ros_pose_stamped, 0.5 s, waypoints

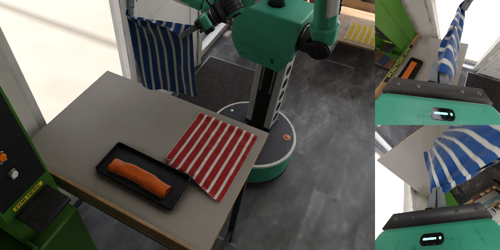R 564 -406 1255, 39 21 -89, 13 95 28, 2. L 541 -157 1235, 50 -65 -57, -87 -39 -31, 2. Base. Camera 1408 500 1941, -54 -39 -75, -59 80 0
right_pose: {position: {x: 0.5645, y: -0.4062, z: 1.2555}, orientation: {x: 0.092, y: 0.969, z: 0.129, w: 0.191}}
right_gripper: {position: 0.0019}
left_pose: {position: {x: 0.5411, y: -0.1570, z: 1.2349}, orientation: {x: 0.706, y: -0.536, z: 0.447, w: 0.122}}
left_gripper: {position: 0.0019}
base: {forward: 0.0000, left: 0.0000, turn_left: 0.000}

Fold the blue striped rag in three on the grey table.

right_pose: {position: {x: 0.5608, y: -0.4114, z: 1.2475}, orientation: {x: 0.095, y: 0.969, z: 0.125, w: 0.192}}
right_gripper: {position: 0.0000}
left_pose: {position: {x: 0.5351, y: -0.1590, z: 1.2469}, orientation: {x: 0.726, y: -0.542, z: 0.410, w: 0.101}}
left_gripper: {position: 0.0000}
base: {forward: -0.0003, left: 0.0000, turn_left: 0.000}
